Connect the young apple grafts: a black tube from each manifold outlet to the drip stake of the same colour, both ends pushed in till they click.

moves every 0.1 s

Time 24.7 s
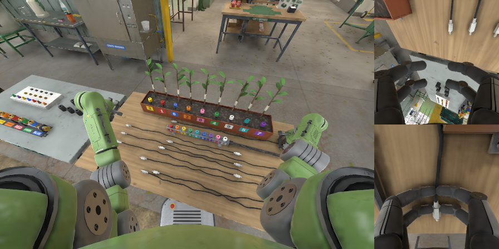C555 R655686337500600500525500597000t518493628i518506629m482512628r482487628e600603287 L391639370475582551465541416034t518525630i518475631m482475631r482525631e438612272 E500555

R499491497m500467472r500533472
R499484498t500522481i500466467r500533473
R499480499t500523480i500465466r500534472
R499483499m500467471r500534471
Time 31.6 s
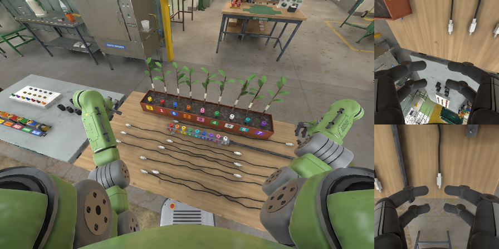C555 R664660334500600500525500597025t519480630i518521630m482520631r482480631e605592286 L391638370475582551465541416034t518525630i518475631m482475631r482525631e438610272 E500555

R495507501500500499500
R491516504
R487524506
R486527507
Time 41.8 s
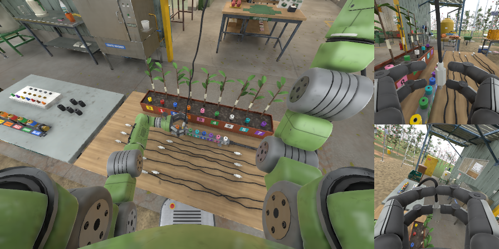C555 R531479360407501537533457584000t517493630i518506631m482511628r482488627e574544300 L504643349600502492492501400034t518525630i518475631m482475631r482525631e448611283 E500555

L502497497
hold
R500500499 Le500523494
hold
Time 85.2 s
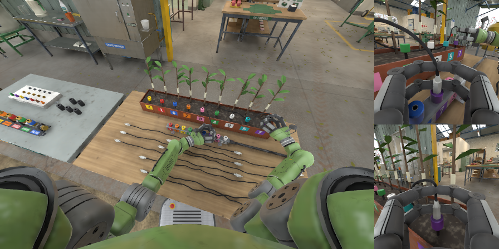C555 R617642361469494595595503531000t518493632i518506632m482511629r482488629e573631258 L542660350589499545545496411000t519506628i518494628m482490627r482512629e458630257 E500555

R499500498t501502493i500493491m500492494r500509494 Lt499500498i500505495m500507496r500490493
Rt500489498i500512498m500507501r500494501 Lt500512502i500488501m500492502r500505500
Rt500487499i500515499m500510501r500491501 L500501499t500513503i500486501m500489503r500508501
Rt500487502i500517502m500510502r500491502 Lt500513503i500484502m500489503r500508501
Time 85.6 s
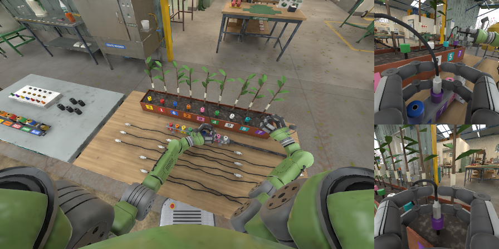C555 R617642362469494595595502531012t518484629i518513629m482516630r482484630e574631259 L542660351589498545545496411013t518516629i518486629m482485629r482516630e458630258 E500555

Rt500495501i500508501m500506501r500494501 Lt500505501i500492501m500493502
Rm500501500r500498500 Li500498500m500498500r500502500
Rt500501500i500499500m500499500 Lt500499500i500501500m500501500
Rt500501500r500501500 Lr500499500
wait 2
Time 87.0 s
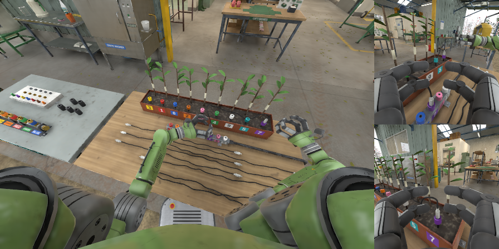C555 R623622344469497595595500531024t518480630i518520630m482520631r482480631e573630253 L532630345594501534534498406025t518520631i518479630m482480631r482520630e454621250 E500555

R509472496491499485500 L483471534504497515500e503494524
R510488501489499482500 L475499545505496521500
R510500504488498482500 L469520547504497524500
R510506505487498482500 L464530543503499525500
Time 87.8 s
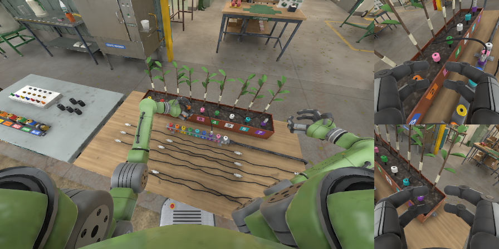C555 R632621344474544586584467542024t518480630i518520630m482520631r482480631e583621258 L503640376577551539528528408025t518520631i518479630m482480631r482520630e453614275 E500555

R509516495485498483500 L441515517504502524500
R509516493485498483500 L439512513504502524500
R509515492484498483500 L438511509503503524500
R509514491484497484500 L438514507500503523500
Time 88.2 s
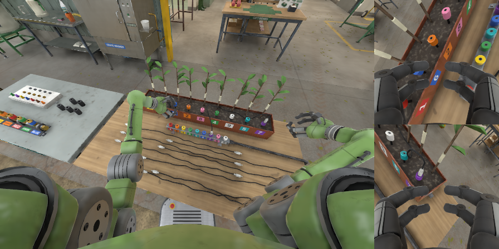C555 R637629341484566573574458553024t518480630i518520630m482520631r482480631e585619261 L478646382558571540513540409025t518520631i518479630m482480631r482520630e448611281 E500555

R508513491484497484500e499491508 L438516505497503522500e494496510
R507513492484497485500e497495504 L439518503494503521500e489491518
R505512493483496485500e498496510 L439519500492503520500
R504511494482496485500e499498512 L439520497490503520500
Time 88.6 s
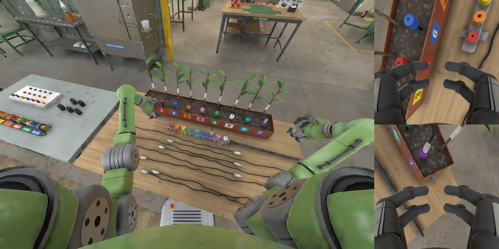C555 R641636338498583555561457567024t518480630i518520630m482520631r482480631e584617265 L452655384536588532497535406025t518520631i518479630m482480631r482520630e443607289 E500555

R502509495482496486500e496498513 L440520494489503519500
R500507497483496487500 L441518493487503518500
R497505498484496488500 L443516490486503517500
R496504499485496489500 L446513489486504515500
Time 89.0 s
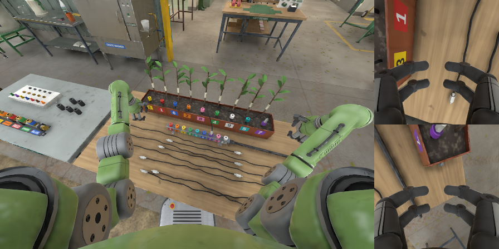C555 R642639336512593534549465580024t518480630i518520630m482520631r482480631e582616270 L426662381513598514486516402025t518520631i518479630m482480631r482520630e438602297 E500555

R495502500488496491500 L456509489488504512500
R496500500491497493500 L466505490490502509500
R498499499495499496500 L483503493494501505500
hold
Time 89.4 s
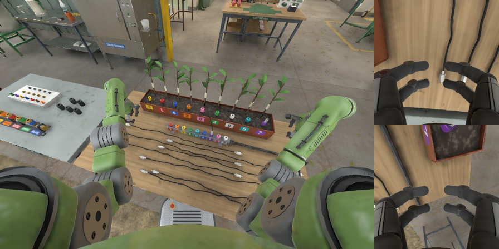C555 R641640335521596521542472586024t518480630i518520630m482520631r482480631e581616273 L411665377501600499481500402025t518520631i518479630m482480631r482520630e434598303 E500555

L500500498
hold
hold
hold
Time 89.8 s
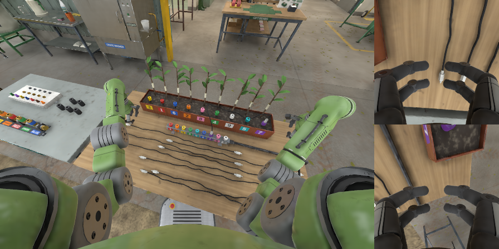C555 R641640335521596521542472586024t518480630i518520630m482520631r482480631e580616273 L411665377500600499481499402025t518520631i518479630m482480631r482520630e433599303 E500555

L501500500
hold
hold
hold
B499504498
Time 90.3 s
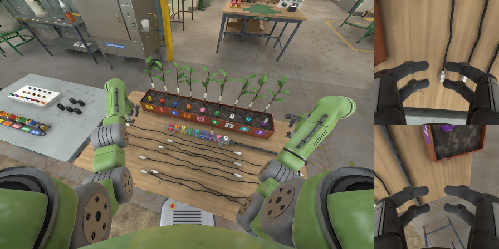C555 R641640335520596521542472586024t518480630i518520630m482520631r482480631e581616273 L412665377500600499481499402025t518520631i518479630m482480631r482520630e434599303 E500555

B496514492
B491529483
B487543476
B484552471
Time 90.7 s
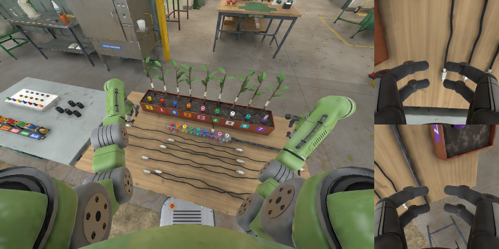C555 R639641335520596521543472586024t518480630i518520630m482520631r482480631e577616272 L410665376500600499481499402025t518520631i518479630m482480631r482520630e430599302 E500555

B483556469
R498499499 B483555469
B486548473
B489536479
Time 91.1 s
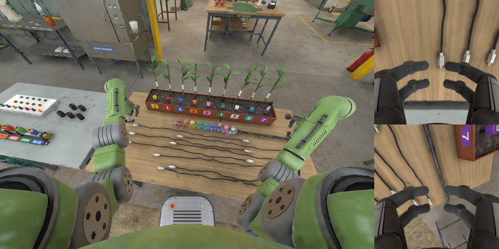C555 R641639336521595521542471586024t518480630i518520630m482520631r482480631e580616273 L412665378501600499481500402025t518520631i518479630m482480631r482520630e434599305 E500555

B494521487
hold
hold
hold
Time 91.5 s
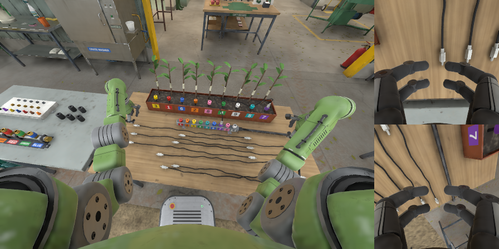C555 R641640336521596521542472586024t518480630i518520630m482520631r482480631e582616273 L412665377500600499481499402025t518520631i518479630m482480631r482520630e435598304 E500555

L500499498
hold
hold
hold
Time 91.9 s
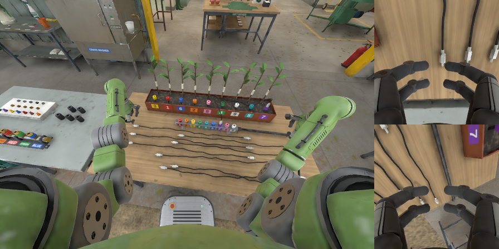C555 R641640335520596521542472586024t518480630i518520630m482520631r482480631e581616273 L411665377500600499481499402025t518520631i518479630m482480631r482520630e434599303 E500555

hold
hold
hold
R490489504500496497500
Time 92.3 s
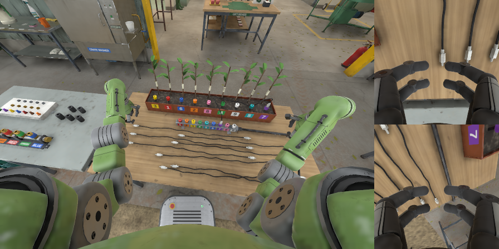C555 R640640335520596521542472586024t518480630i518520630m482520631r482480631e580616273 L411665377500600499481499402025t518520631i518479630m482480631r482520630e433599303 E500555

R478479508500491493500
R465472513500486490500
R457473516500483490500
R451484517499482493500 L499499499
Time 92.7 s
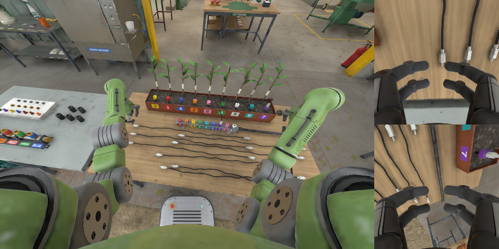C555 R628630341528593526523468592024t518480630i518520630m482520631r482480631e574616273 L412665377500600499481499402025t518520631i518479630m482480631r482520630e434599303 E500555

R449500517497483497500
R453518514495485501500
R459532511493489505500
R469544507490495510500e494506504 L500499499501500500500
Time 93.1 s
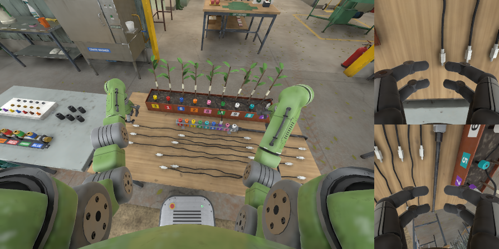C555 R609636347523594525503474596024t518480630i518520630m482520631r482480631e566618273 L412665377500600499481499402025t518520631i518479630m482480631r482520630e434599304 E500555

R478550504488500512500e500505508
R487551501488504513500e505503511
R494547500489506512500
R498539499490506510500
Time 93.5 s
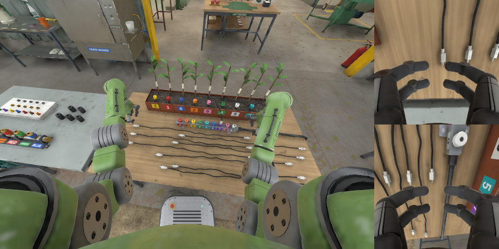C555 R602657348507599507509492599024t518480630i518520630m482520631r482480631e567619277 L411665377500600500481500402025t518520631i518479630m482480631r482520630e434599303 E500555

R499529499493506508500 L500499499
R500515498496504504500
hold
R500499499
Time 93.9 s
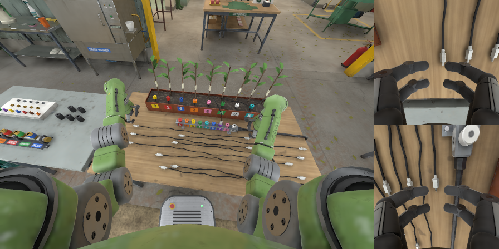C555 R601665348500600500515500599024t518480630i518520630m482520631r482480631e569618279 L411665377500600500481500402025t518520631i518479630m482480631r482520630e434599303 E500555

hold
L500499499
hold
hold
L500498498
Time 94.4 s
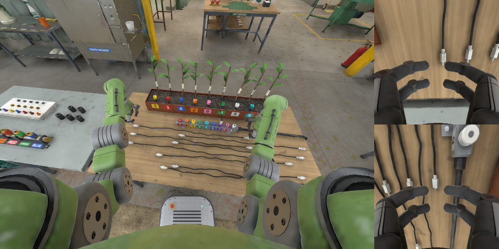C555 R601665348500600500515500599024t518480630i518520630m482520631r482480631e569619279 L411665377500600500481500402025t518520631i518479630m482480631r482520630e434599303 E500555

hold
hold
hold
R492508500 L509508494500498500500
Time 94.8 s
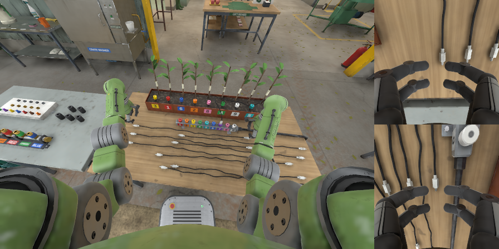C555 R601665348500600500515500599024t518480630i518520630m482520631r482480631e569619280 L411664377500600500481500402025t518520631i518479630m482480631r482520630e434599303 E500555

R483518500500499501500 L517518489500496500500
R481526499 L519527487500496501500
R485528499 L516529490501496501500
R491526499 L510527493500498500500
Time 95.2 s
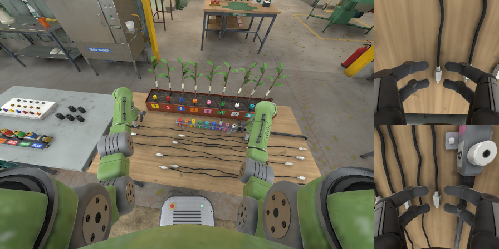C555 R594676348499600500514500599024t518480630i518520630m482520631r482480631e566623278 L418676373499600500487500401025t518520631i518479630m482480631r482520630e438605298 E500555

R497522498 L504522497
R499517498 L500517500
R500515498500501500500 L500514499
R500512500i500506503 L500508500
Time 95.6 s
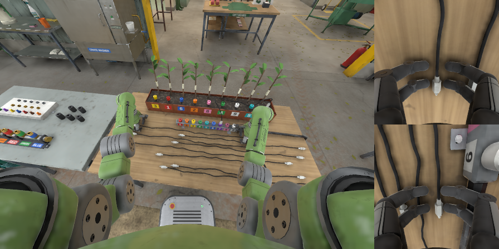C555 R594681348499600502515498599018t518480630i518514628m482520631r482480631e565626277 L419682373500600500487500401025t518520630i518480630m482480630r482520630e438608300 E500555

R501511501i500508504 L501506500
Ri500509504
Rt500503500i500503504m500497500r500503500 Lt500498501i500502501m500502501r500498501
Rt500505500i500499503m500495500r500505500 Lt500496501i500504501m500505501r500496501
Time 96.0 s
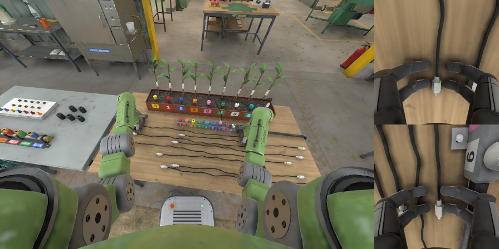C555 R594682349499600504514496599016t518481630i518513629m482519631r482481631e565627277 L419682374500600501487501401023t518519630i518480630m482481630r482519630e438608301 E500555

Rt500505500
Rt500505500i500498502m500495500r500505500 Lt500497500i500505500m500505500r500495500
Ri500497501m500495500r500505500 Lt500497500i500505500m500505500r500495500
Rt500504500i500497501m500495500r500505500 Lm500505500
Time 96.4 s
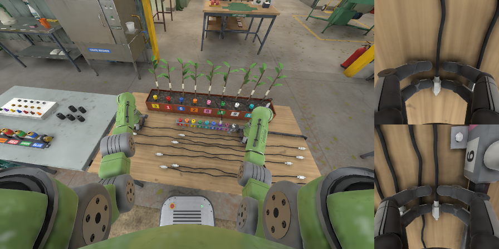C555 R594682349500600502515498599007t518486631i518508630m482514631r482484630e565627277 L419682374500600501487501401013t518515630i518486630m482486630r482515630e438608300 E500555

Rt500504500i500496501m500501500r500500501 Lt500497501i500504501m500500501r500501501
Rt500504500i500496501m500501500 Lt500497501i500504501
Rt500504500i500496501 Li500504500m500499500
Rt500499500i500495500 Lt500497500i500505500
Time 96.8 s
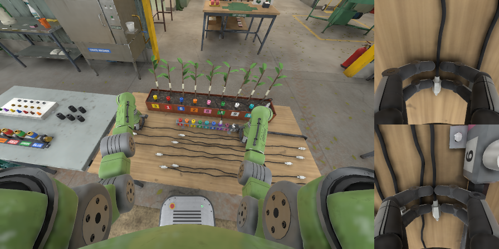C555 R594682349500600501515500599001t518488631i518504631m482514631r482484631e565626278 L419682374500600501487500401006t518512630i518490630m482486630r482515630e438608300 E500555

Rt500505497i500493495m500492496r500508496 Lt500497501
Rt500515489i500479482m500477484r500523485 Lt500497501i500504501
Rt500524481i500470468m500467471r500534472 Lt500497501i500504501
Rt500526478i500467463m500467468r500536468 Lt500497501
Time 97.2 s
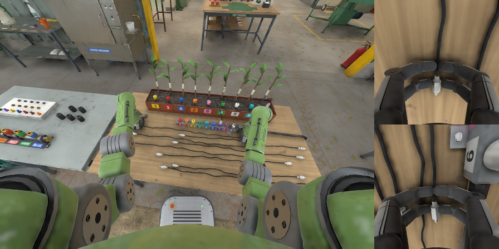C555 R594683349499600500515500599000t518489629i518503629m482509626r482485629e565626278 L419682374500600501487501401001t518510630i518492631m482485630r482516630e438608300 E500555

Rt501525480i500467465m500469474r500536469 Lt500496500i500505500
Rt501525481r500536470 Lt500496497i500508495m500508496r500492496
Ri500468467 Lt500486490i500523483m500523485r500477485
Lt500478480i500533468m500533471r500466471
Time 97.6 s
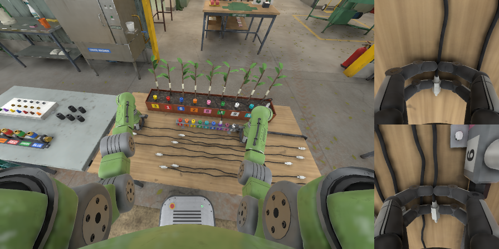C555 R594682349500600500515500599000t519488629i518503629m482509627r482485629e565626278 L419682374500600500487500401000t518508629i518494629m482487629r482513629e438608300 E500555

R499503500 L501504498t500476480i500534466m500534469r500466469
R499497500 L501497498i500533467m500534470r500467471
R499490500i500467466 L500489499t501477483i500533469m500534472r500468474
R499484499 L500482500
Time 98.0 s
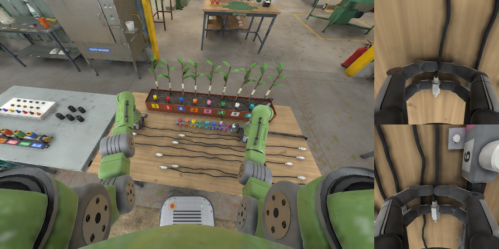C555 R594680348499600500515500599000t519489629i518503629m482509627r482485629e565625277 L419680373500600500487500401000t518508628i518494628m482487628r482511627e438608298 E500555

R500481498 L500480498
R500487498 L500487497t501478481i500533467m500534471
R500495498 L500494498t500477480i500534466
R500499499
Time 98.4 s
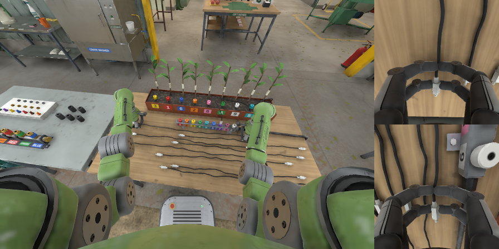C555 R594676348499600500515500599000t520489629i518503629m482509627r482485629e565624277 L419676373500600500487500401000t518508629i518495629m482488628r482512627e438606298 E500555

Rt499525480 L500500500r500467473
hold
hold
Ri500467464
